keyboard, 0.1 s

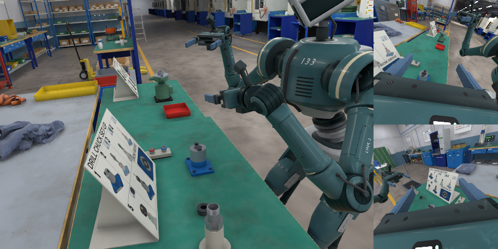R 42 170 1237, -55 12 -82, -83 -4 55, 110. L 100 265 848, -36 19 91, 93 -1 37, 110. Base. Camera 1406, -3 39 92, 100 7 0

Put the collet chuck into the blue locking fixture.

B 10 -13 -0.6
